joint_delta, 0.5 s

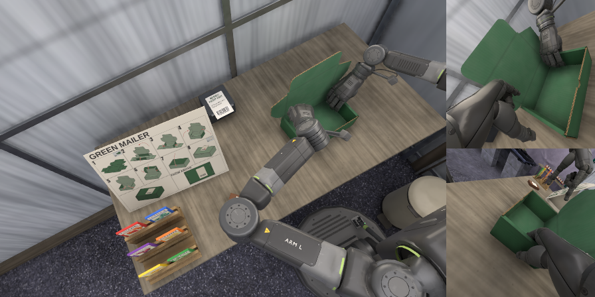R joints 71 30 -81 55 114 -73 -84, 536 -161 25, -1 1 -100, -18 98 1, 5, tips 15 53 123, 21 74 125, 4 72 124, -12 71 121, -28 80 110. L joints 82 41 -89 113 44 -59 47, 501 77 146, 20 4 -98, -82 55 -14, 59, tips 15 5 124, 15 -95 127, 6 -43 74, -10 -41 66, -21 -39 59. Torso joints 343. Base. Camera 178 430 1008, 39 -8 -92, -44 -89 -11

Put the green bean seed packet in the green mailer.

R554530496560512473558518t500484500i500511500m500510500r500510500l500508500 L502645530559522467604501t500499500i500496498r500500500l501500500 T499 B500500500
